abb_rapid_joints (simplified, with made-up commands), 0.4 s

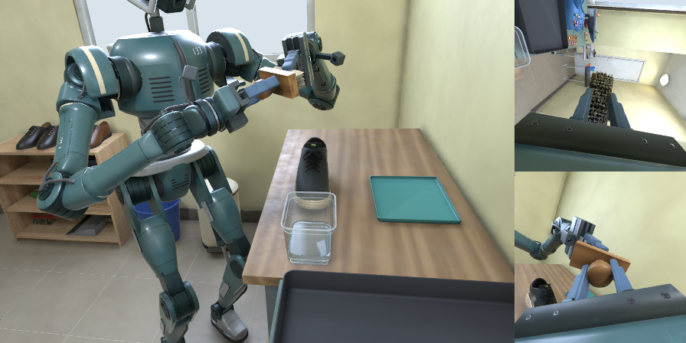R joints 46 30 -35 101 -53 41 -93, 491 -4 355, 13 97 22, 80 -23 56, 37. L joints 54 42 -34 121 -110 47 91, 495 53 368, 56 -82 -16, -2 -20 98, 29. Torso joints 374. Base. Camera 1064 -482 517, -72 55 -42, 63 77 -7
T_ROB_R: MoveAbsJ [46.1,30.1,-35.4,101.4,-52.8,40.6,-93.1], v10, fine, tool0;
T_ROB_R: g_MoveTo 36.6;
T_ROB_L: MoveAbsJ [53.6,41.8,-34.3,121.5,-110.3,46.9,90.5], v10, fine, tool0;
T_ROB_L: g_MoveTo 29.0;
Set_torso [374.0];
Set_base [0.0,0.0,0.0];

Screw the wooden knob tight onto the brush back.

T_ROB_R: MoveAbsJ [52.0,35.7,-44.5,101.2,-41.0,35.8,-51.7], v100, fine, tool0;
T_ROB_R: g_MoveTo 27.0;
T_ROB_L: MoveAbsJ [53.9,41.9,-34.5,121.3,-109.6,47.2,89.9], v10, fine, tool0;
T_ROB_L: g_MoveTo 0.0;
Set_base [0.1,0.1,0.0];
